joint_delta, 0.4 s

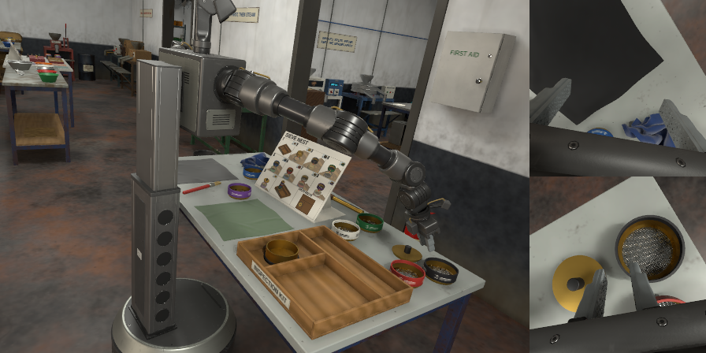R joints 63 75 -93 54 -31 8 99, 490 -795 93, 46 -19 -87, -38 -93 0, 29. L joints 111 65 -122 144 -75 -5 105, 319 379 203, 0 -1 -100, 87 50 -1, 110. Torso joints 816. Base. Camera -649 -1288 654, 60 72 -34, 79 -60 12

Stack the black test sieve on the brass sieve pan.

R492479499466508513497500 L500499500499500501500500 B500500500
